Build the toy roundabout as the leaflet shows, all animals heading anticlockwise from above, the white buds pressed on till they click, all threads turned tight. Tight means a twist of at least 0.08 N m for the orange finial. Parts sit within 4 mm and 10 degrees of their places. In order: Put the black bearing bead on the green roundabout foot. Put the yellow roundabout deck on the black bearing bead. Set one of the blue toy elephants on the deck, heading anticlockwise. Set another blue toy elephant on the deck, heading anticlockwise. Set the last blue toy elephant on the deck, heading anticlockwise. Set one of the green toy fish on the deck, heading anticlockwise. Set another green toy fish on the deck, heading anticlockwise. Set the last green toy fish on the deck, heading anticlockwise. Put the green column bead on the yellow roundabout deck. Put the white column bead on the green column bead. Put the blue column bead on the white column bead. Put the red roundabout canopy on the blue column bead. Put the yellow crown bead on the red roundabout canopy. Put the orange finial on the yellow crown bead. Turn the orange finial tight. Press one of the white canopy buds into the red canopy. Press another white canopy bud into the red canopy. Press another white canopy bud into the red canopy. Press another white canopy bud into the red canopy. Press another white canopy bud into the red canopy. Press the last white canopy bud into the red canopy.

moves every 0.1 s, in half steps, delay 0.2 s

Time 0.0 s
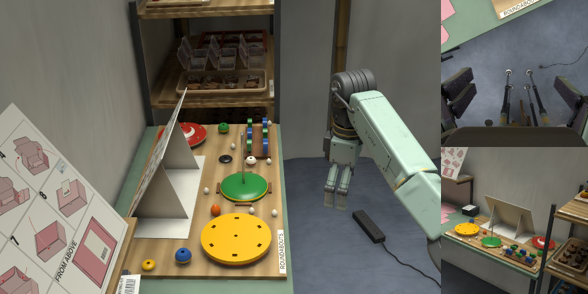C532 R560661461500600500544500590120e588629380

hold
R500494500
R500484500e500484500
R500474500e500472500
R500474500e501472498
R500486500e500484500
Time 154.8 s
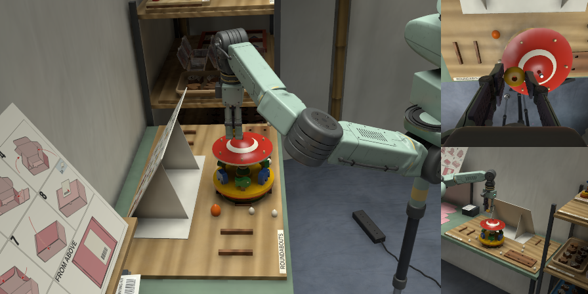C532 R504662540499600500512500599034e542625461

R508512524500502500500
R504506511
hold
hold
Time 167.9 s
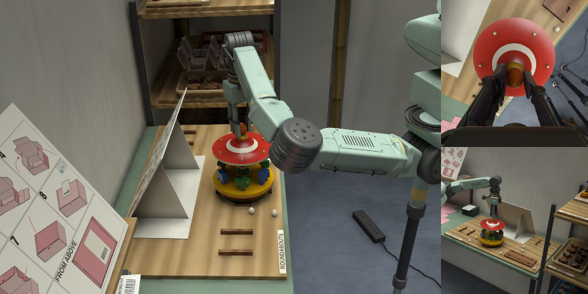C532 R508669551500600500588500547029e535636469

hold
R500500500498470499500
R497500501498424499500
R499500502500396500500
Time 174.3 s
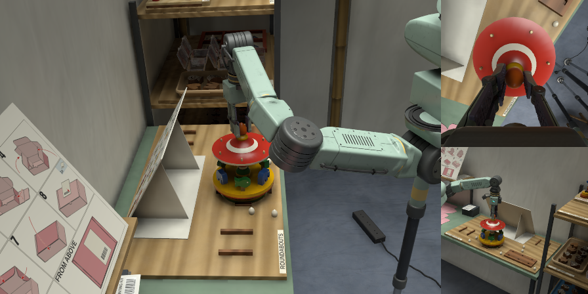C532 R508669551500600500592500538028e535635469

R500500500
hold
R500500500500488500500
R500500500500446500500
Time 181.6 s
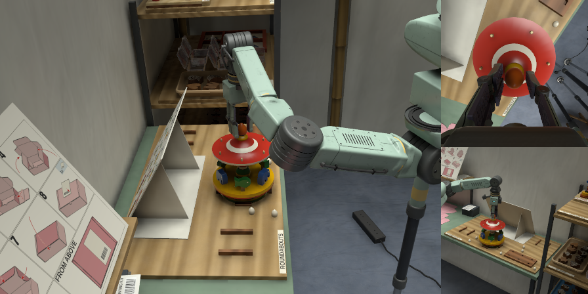C532 R508669551500600499592500538037e535635470

R500500500502406501500
R500500500501390503500
R500500500500388500500e515464496
R497500501500384500500
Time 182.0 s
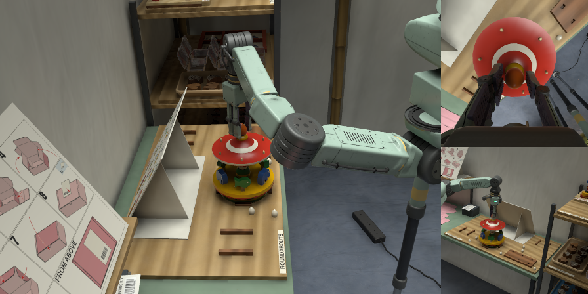C532 R508669551500600500571500570037e536632469

R498498499500386500500
R500500500500384500500e508484497
R500500500502386501500e503494499
R500500500500386500500e498504499
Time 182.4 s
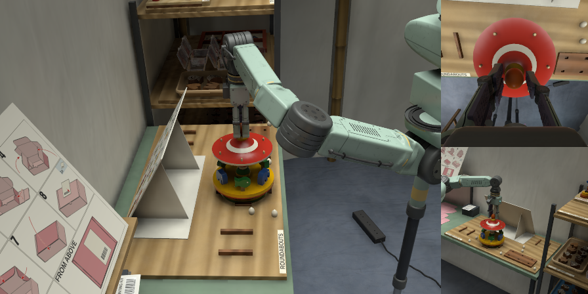C532 R507669551500600499493501600037e539625469

R500500500500386500500e500502500
R500500500500384500500e503494499
R500500500500386500500e501498498
R500500500499384502500e501498498
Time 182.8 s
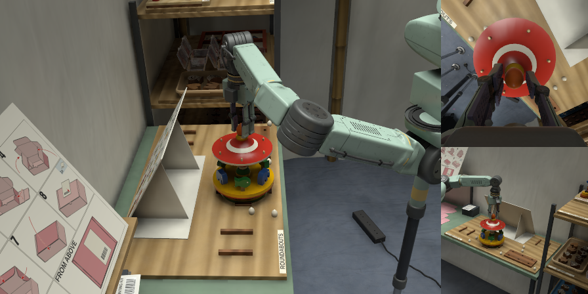C532 R507669551500600499419500559037e539624468

R500500500499386502500e498504499
R500500500500386500500
R500500500502384501500e501502498
R500500500501386503500
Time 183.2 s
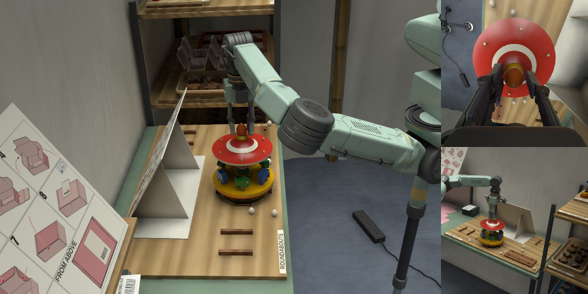C532 R507669551500600499403500478037e539624468

R500500500500386500500e498506499
R501498498500386500500e497502501
R500500500500384500500e496508500
R500500500500384500500
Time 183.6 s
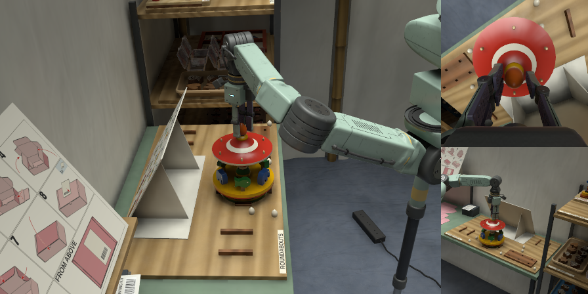C532 R508669551500600499454499411037e540623468

R500502500500388500500e498504499
R500500500500388500500e500502500
R500500500500396500500e502498501
R500498500499438502500
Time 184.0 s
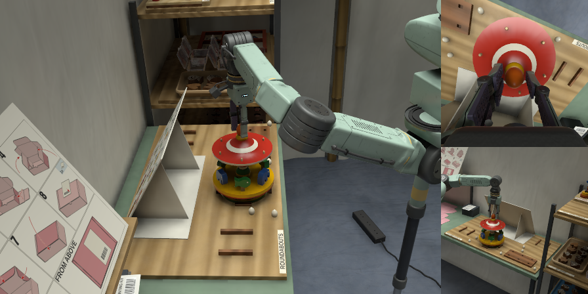C532 R508669551500600499538499407037e540624468

hold
hold
R500502500501500498487
hold
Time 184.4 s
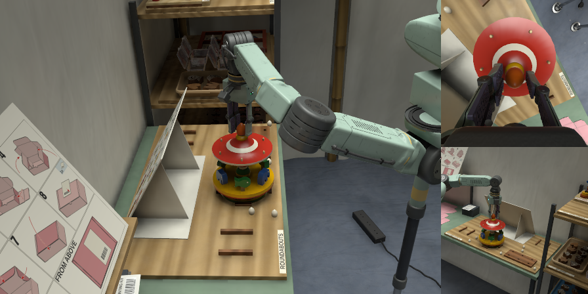C532 R508669551500600499577500437037e540623468

hold
hold
hold
R500500500500530500500
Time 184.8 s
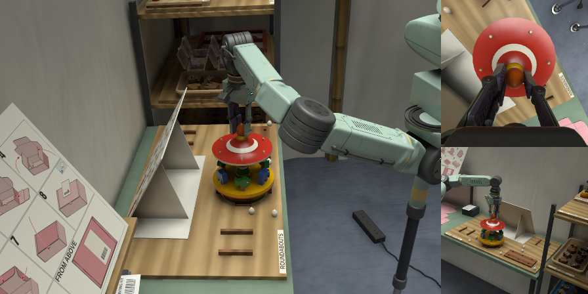C532 R508669551500600500578499437028e540623468

R500500500500578500500e487528500
R500500500500606500500
R500500500500614500500
R500500500500616500500
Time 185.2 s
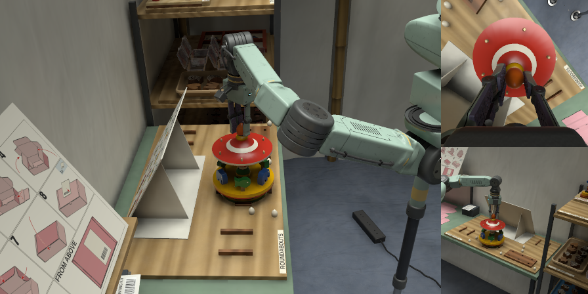C532 R508669551500600499558499418028e539626468

R500500500500616500500
R500500500500612500500e497506501
R500500500500614500500
R500500500500616500500e497506501
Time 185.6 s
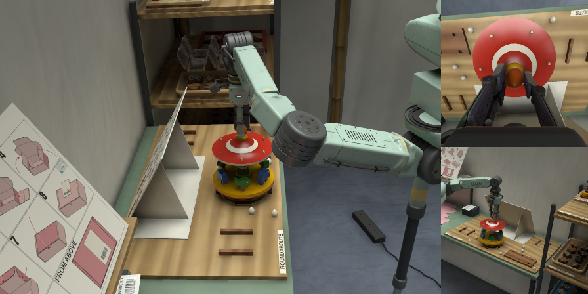C532 R508669551500600499476499403028e536632469

R500500500498618499500e502496501
R500500500498616499500
R500500500498614499500e500498500
R500500500500616500500e501496498
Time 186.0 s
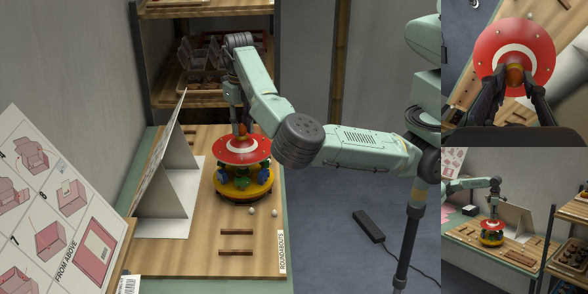C532 R508669551500600500410499456028e536632469

R500500500501614498500
R498500499499616497500e502496501
R500500500500614500500
R500500500500616500500e503496499
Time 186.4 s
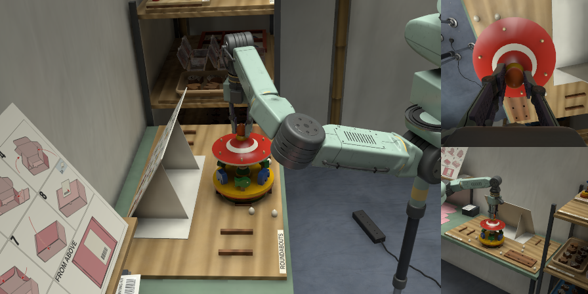C532 R508669551500600500408500540028e535634469

R500500500500614500500e502494501
R500500500500616500500
R500500500500616500500e501498498
R500500500500614500500
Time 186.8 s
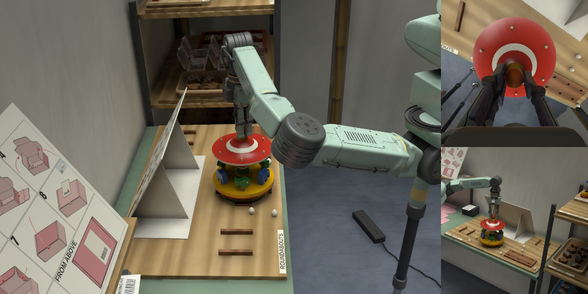C532 R508669551500600500470500595028e536632469

R500500500500616500500
R500500500500614500500e499502502
R500500500500614500500e504492497
R500500500500582500500
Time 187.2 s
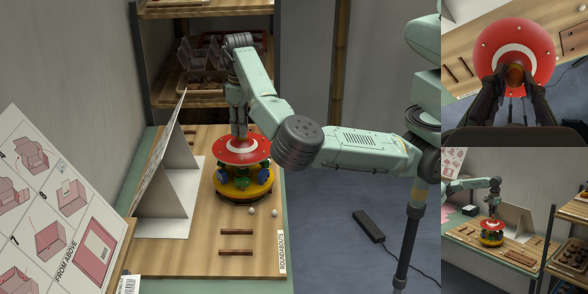C532 R508669551500600500554500584028e535635469

R500500500500538500500
hold
hold
R500500500500500500510
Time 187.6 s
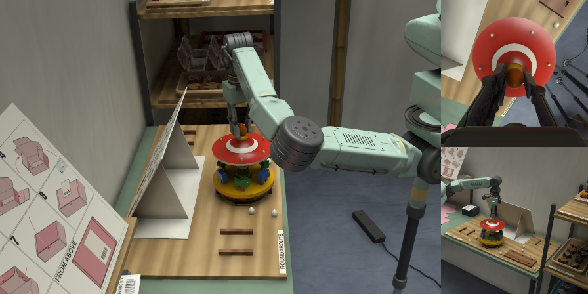C532 R508670551500600500592500539028e535634469

R500500500500500500508
hold
hold
R500500500500490500500
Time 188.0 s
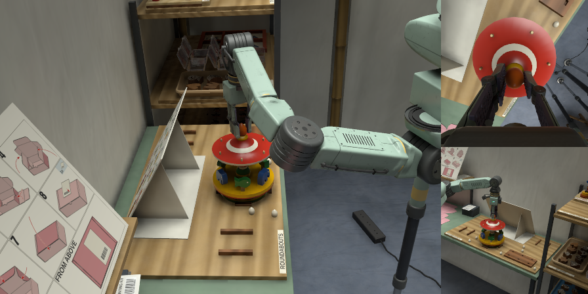C532 R508670551500600500592500539031e535635469

R499500502500448500500
R499500502500408500500
R500498500500392500500
R501498498500392500500
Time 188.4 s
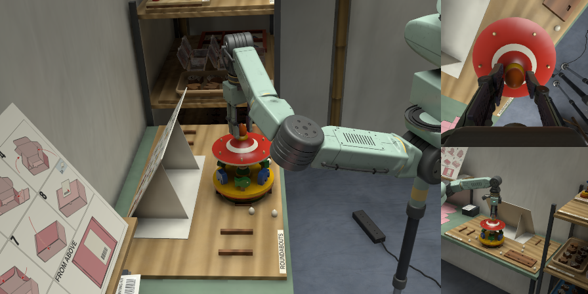C532 R508670551500600500585500553036e535633469

R498500499500388500500e515464496
R500500500500388500500
R500498500500392500500e512476499
R500500500500390500500e503496499
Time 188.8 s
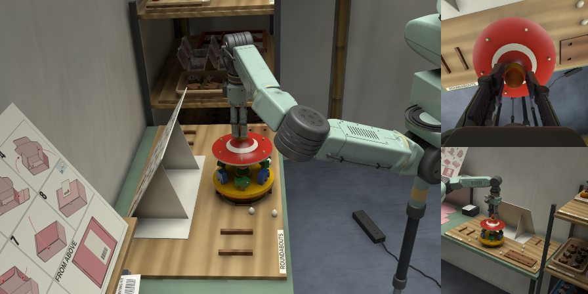C532 R508670551500600499517501598036e538627468

R500502500500390500500e500502500
R500500500499388502500e498504499
R500498500499388502500
R500500500502388501500e499502497
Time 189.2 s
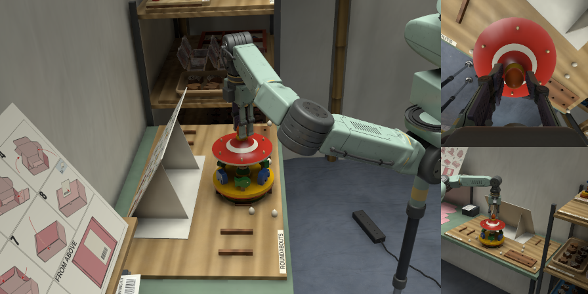C532 R508670551500600499440501580036e540624468

R500500500502388501500
R498500499500390500500e500502500
R500500500500388500500e499502502
R500500500500390500500e497506501
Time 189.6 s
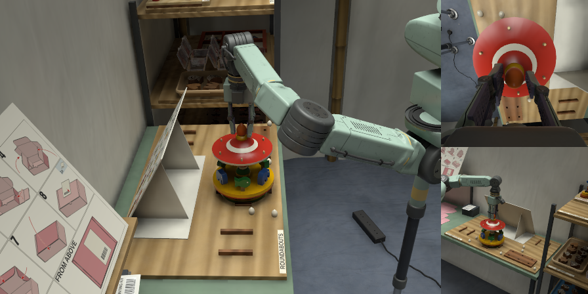C532 R508669551500600500400500509036e540623468

R501500498500390500500e500500500
R500500500500390500500e498504499
R500500500499390502500e498504499
R500500500499388502500e502496501
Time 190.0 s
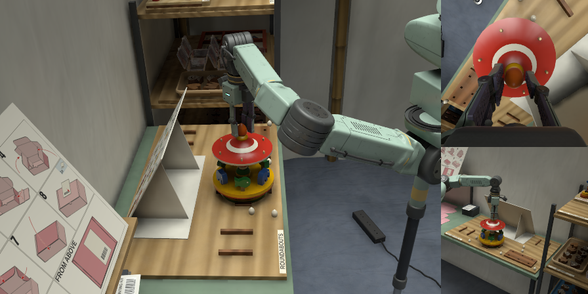C532 R508669551500600500428500431036e540624468

R502500501500392500500e500498500
R500500500500390500500
R500500500500390500500e500500500
R500500500502390501500e501502498
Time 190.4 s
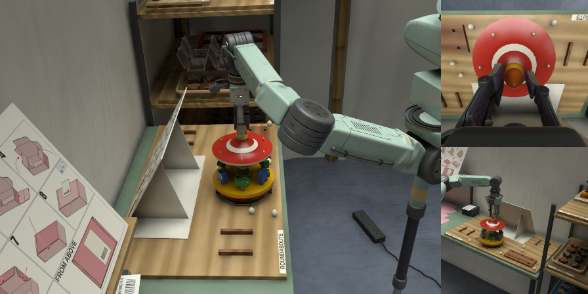C532 R508669551500600499502499400036e540624468

R500500500502388501500e496510498
R500500500500400500500
R500500500500440500500
R500500500e499500502
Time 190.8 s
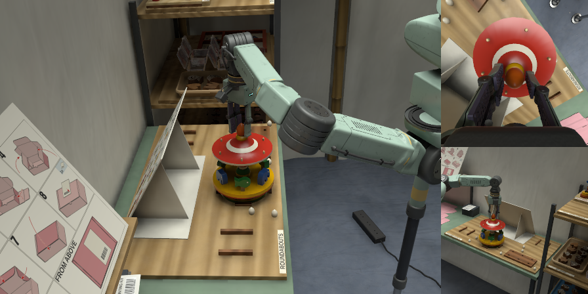C532 R508669551500600500576500435036e540624468

hold
hold
R500500500500500500487
hold
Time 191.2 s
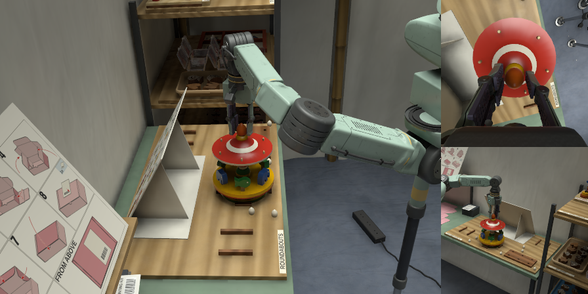C532 R508669551500600500590500457036e540623468

hold
hold
hold
hold
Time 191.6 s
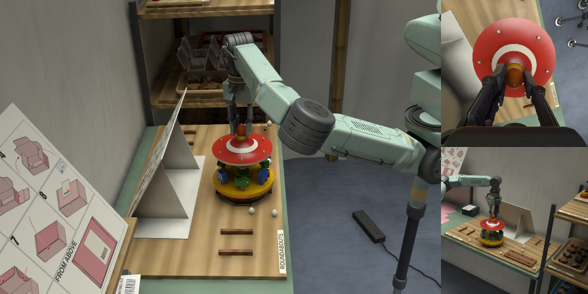C532 R508669551500600500590500457028e540623468

R500500500500512500500
R500500500500552500500
R500500500500594500500
R500500500500610500500
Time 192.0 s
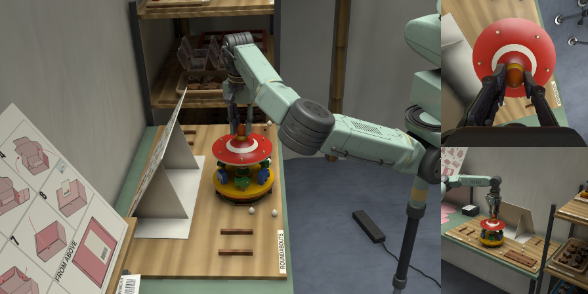C532 R508669551500600500586500449028e540624468

R500500500500614500500
R500500500500614500500
R500500500498614499500
R500500500498614499500e496508503
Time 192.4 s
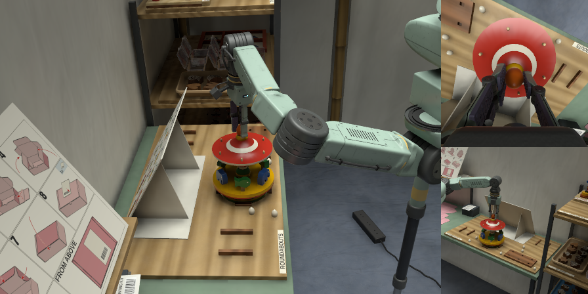C532 R508669551500600500521500402028e537630468

R500500500500614500500
R500500500500616500500e500500500
R499500502498614499500e502494501
R500500500500612500500
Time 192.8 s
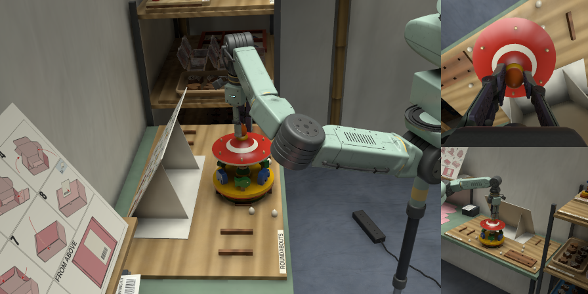C532 R508669551500600500439500421028e536633469

R500500500500612500500e503494499
R500500500500616500500
R500500500498614499500e499502502
R500500500498616499500e501496503
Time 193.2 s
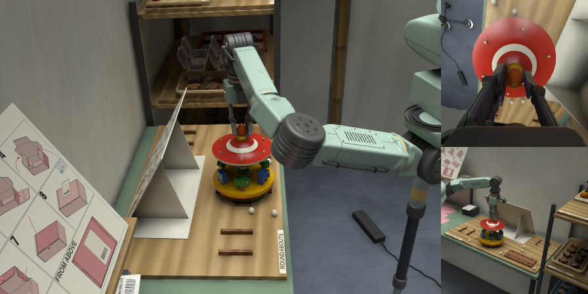C532 R508670551499600500400499494028e536632469

R500500500500614500500
R500500500501616498500e500498500
R500500500498618499500e502494501
R500500500498616499500e499502502
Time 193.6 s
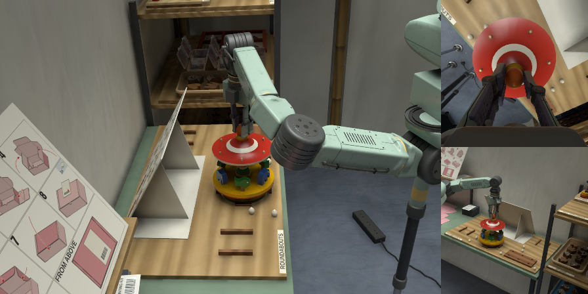C532 R508670551500600500431500572028e536633469

R500500500498616499500e502496501
R500500500500614500500
R500500500500616500500e500498500
R500500500500614500500e502494501
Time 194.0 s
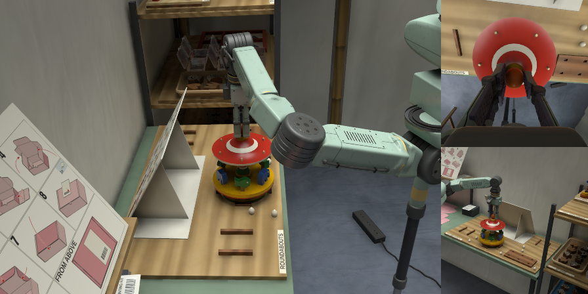C532 R508670551500600499511501599028e536632469

R500500500500604500500
R500500500500562500500
hold
hold
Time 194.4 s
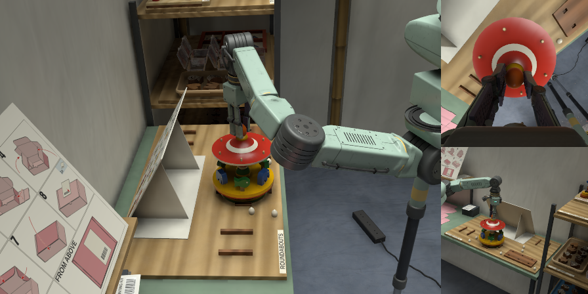C532 R508670551500600500578500563028e536633469

hold
R500500500500500500490
hold
hold
hold
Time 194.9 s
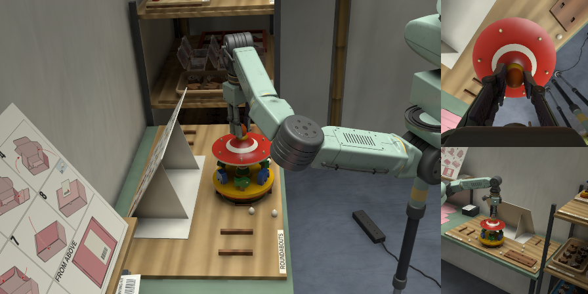C532 R508670551500600500580500560028e535634469

R500500500500504500500
R500500500500512500500
R500500500500522500500
R500498500500526500500
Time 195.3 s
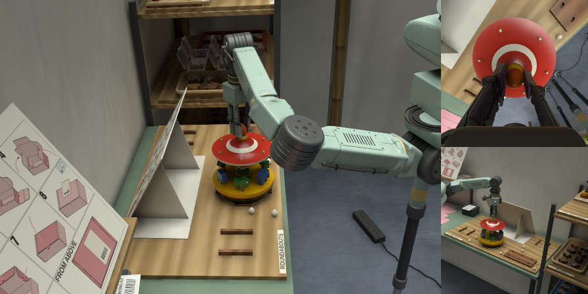C532 R508670551500600500580500560028e535634469

R500496500500526500500
hold
hold
hold
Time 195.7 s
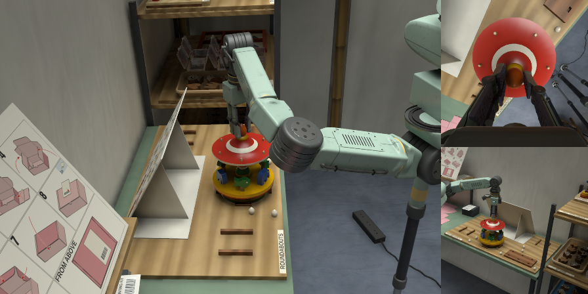C532 R508670551500600500589500546028e535635469

hold
hold
hold
hold
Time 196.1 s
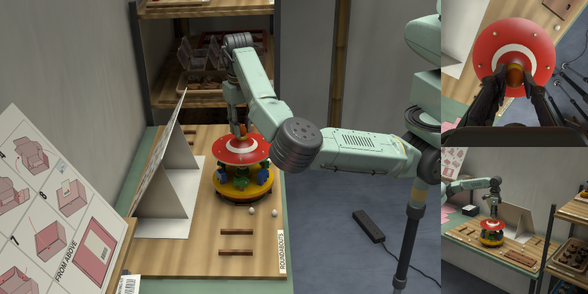C532 R508670551500600500590500544028e535635469

hold
hold
hold
hold
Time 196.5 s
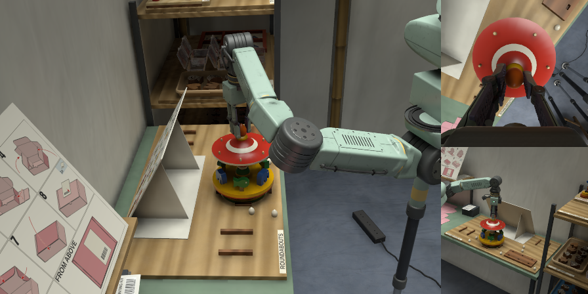C532 R508670551500600500590500544028e535635469

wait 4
R500496500500502500511
hold
hold
hold
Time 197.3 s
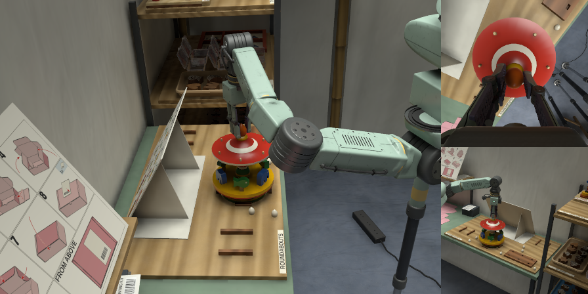C532 R508669551500600500590500544029e535635469

R500500500
R500482500
R502462496
R507458477500496500500
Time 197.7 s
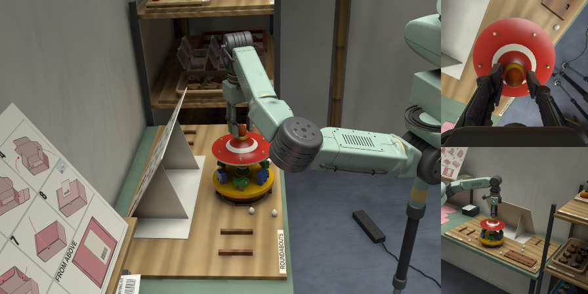C532 R508669551500600500590500544039e535635469

R514474451501490503500
R522500426503486504500
R526524408505484503500
R526550408505486503500
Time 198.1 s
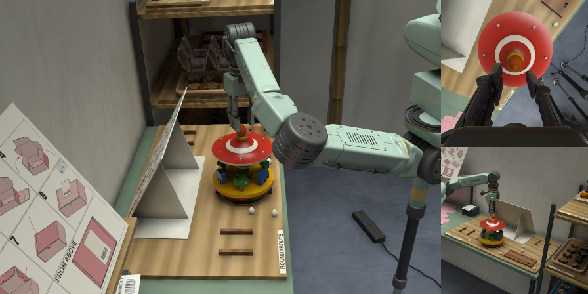C532 R509662546499600500589501547039e537632466

R523568420506488505500e548532399
R518584433506490505500e556522407
R514594445508492506500e551536420
R502600461512486508500
